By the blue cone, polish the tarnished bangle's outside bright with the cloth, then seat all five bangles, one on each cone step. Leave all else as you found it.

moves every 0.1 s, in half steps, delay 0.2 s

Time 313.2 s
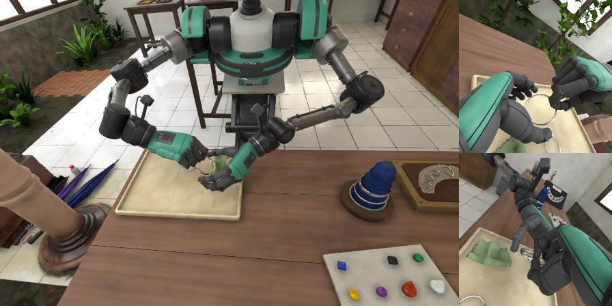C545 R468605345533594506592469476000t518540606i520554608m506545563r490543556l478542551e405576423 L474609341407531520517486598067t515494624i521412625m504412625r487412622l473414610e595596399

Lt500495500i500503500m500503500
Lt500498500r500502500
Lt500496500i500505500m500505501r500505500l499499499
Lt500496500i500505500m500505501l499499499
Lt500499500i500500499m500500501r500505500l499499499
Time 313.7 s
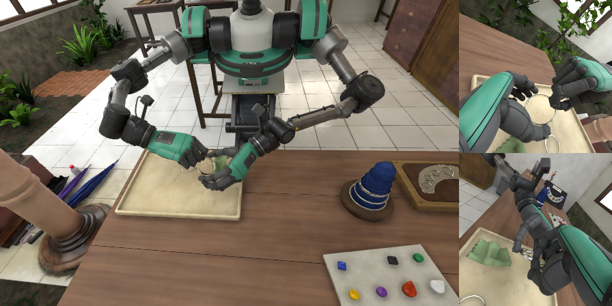C545 R468605345533594506592469476000t518540606i520554608m506545563r490543556l478542551e405576423 L474609341407532520517486598061t515490624i521415625m504414625r487414622l474415610e595596399

Lt500496500i500501500m500499500l499501498
Lt501491499i500502500m500500499
Lt501488499i500505500m500502499
hold
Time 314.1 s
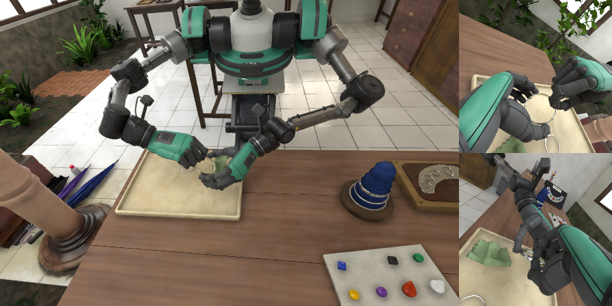C545 R468605345533594506592469476000t518540606i520554608m506545563r490543556l478542551e405576423 L474609341407532521517486598057t515488624i521417625m504416626r487420622l473419611e595596399

Lt501491500i500506500m500505500r500505500l500504500
Lt500496500r500506500l500506500
Lt500499500m500504500r500506500l500506500
Lm500503500r500504500l500504500
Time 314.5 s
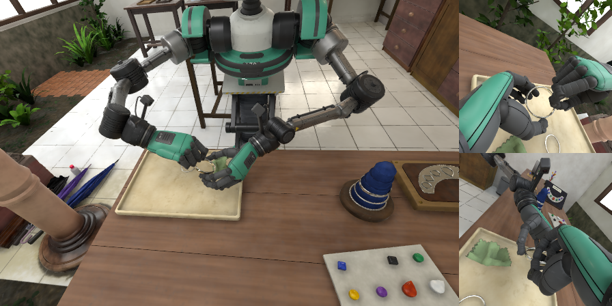C545 R468605345533594506592469476000t518540606i520554608m506545563r490543556l478542551e405576423 L474609341407532520517486598041t515478624i521423625m504420625r487423622l473421609e595596399

L500502500t500505500i500497500m500498500r500498500l500498501
L498504500t500513501i500489501m500490501r500487500l500489501
L496504500t500519500i500484500m500485500r500485500l500483499
Lt500515500i500487500r500486500l501488498
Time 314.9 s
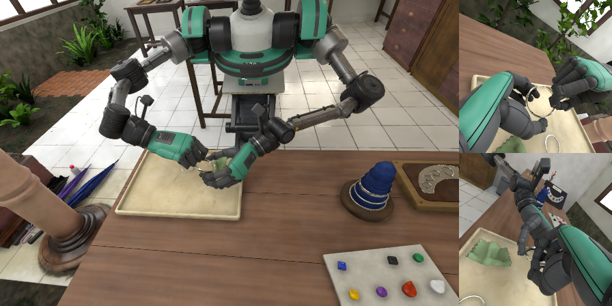C545 R468605345533594506592469476000t518540606i520554608m506545563r490543556l478542551e405576423 L474610341407532520517486598043t515481624i521423625m504422625r487425622l472423610e595596399

L500498500498498500500r500491499l501494498
L504496502494496501500m500498500l500497499
L504494504496496500500e506502503
L506494503e506496501
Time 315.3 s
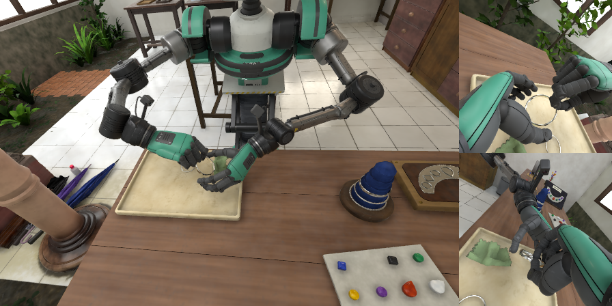C545 R468605345533594506592469476000t518540606i520554607m506545563r490543556l478542551e405576423 L474610341407532519516488598075t515498624i521408626m504408625r487408621l473407608e595598400

hold
hold
hold
hold
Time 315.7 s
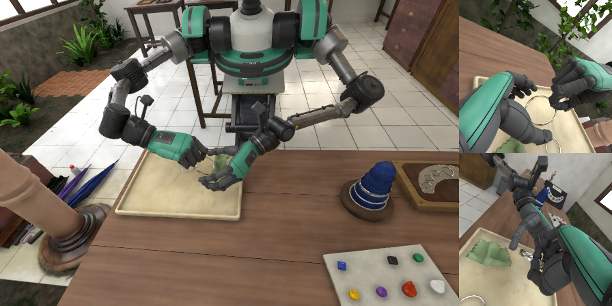C545 R468605345533594506592469476000t518540606i520554607m506545563r490543556l478542551e405575423 L474609342407532518515489598076t515499624i521408626m504408625r487407621l472406608e596597400

L498502504t500497500i500501500m500503500r500504500l500502501
L497504506t500494500i500504500m500505500r500506500l500504502
L496504504m500505500r500506500l500504501
Lt500495500i500504500m500505500r500504500l500504501
Rt501505498i500496497 Li500504500m500503500
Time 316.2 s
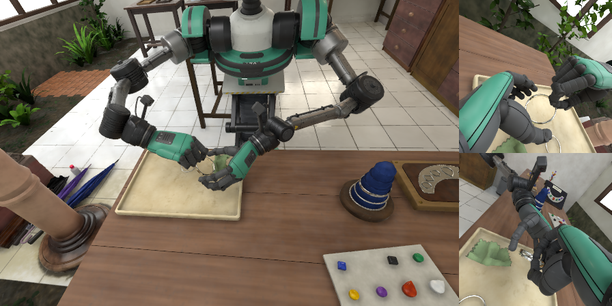C545 R468605345533594506592469476000t518540606i520554607m506545563r490543556l478542551e405575423 L474610342407532518515488598069t515495624i521410626m504411625r487412621l472409609e596598400

Li500500499m500501500
Lt500493500i500502500m500502500
Lt500499500i500501500m500501500
Lt500501500i500502500
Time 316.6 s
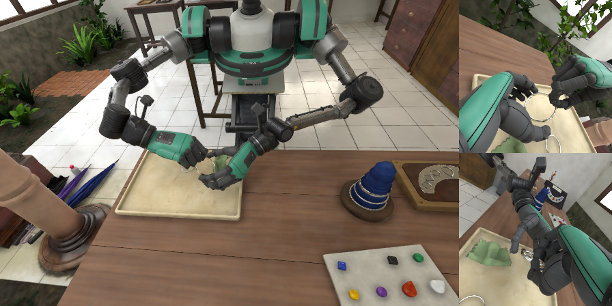C545 R468605345533594506592469476000t518540607i519554607m506545563r490543556l478542551e405575423 L474610342407532518515488598062t515491624i521413625m504415625r487414621l472412609e596598400

L502498500502502500500m500499500
L502496498504504500500t500502500
L504496496
L504496496
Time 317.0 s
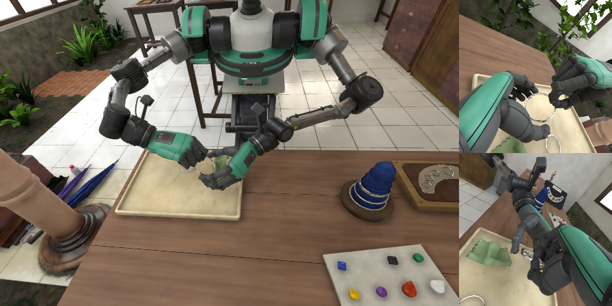C545 R468605345533594506592469476000t518540607i519554607m506545563r490543556l478542551e405575423 L474610342407532519516488598060t515490624i521415625m504415625r487414621l472412609e596596399

hold
hold
hold
L498502498502502500500
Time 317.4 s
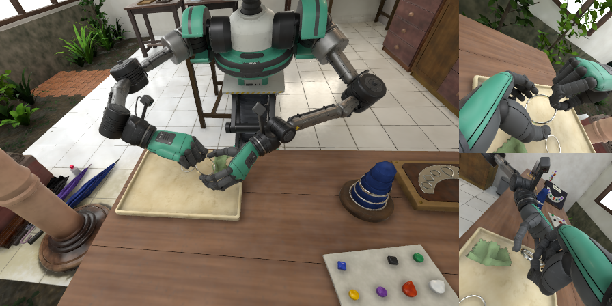C545 R468605345533594506592469476000t518540607i519554607m506545563r490543556l478542551e405575423 L474609341407532520516487598061t515491624i521415625m504415625r487414621l472412609e596596399

L498502496506504499500
hold
hold
hold
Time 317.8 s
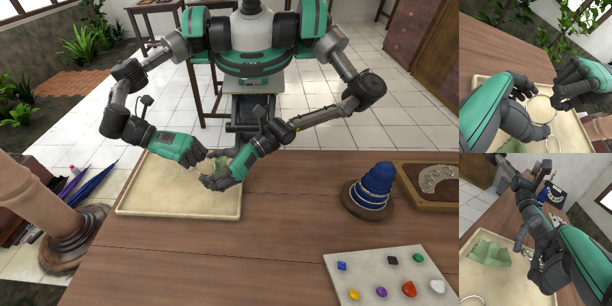C545 R468605345533594506592469476000t518540607i519554607m506545563r490543556l478542551e405575423 L474609341408531522518484597061t515491624i521415625m504415625r487414621l472412609e596594398

hold
Lt500498500i500501500r500503500l500503500
Lt501493500i500504500m500502500
Lt500499500i500501500m500501500
Lt500495500i500502500m500501500r500505500l500504500
Rt501505497i501497498 Lt500493500i500503500m500501500
